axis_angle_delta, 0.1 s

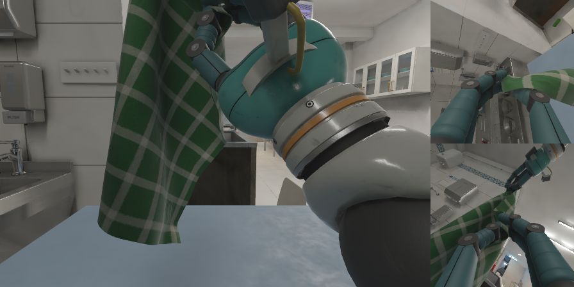R 422 1 1213, 57 42 70, -9 -82 57, 0, tips 0 -1 144, 12 1 147, -12 5 148. L 514 89 1415, 76 51 -41, -13 -49 -86, 0, tips 0 7 146, 12 0 147, -12 -4 146. Base. Head 0 7. Camera 199 0 1109, 99 0 -12, 0 -100 0

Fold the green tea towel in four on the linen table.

right position: -0.1 -0.9 0.2; rotation: 0.29 0.52 0.81 8.7; thumb: 0.0 2.3 -1.5; index: 0.0 -1.9 -1.1; middle: 0.0 -2.3 -1.2
left position: -0.1 0.3 -0.4; rotation: 0.20 0.59 -0.78 2.5; thumb: 0.0 -2.7 -1.6; index: 0.0 2.0 -1.2; middle: 0.0 2.0 -1.0
base: 0.0 0.0 0.0
head: -0.1 0.1
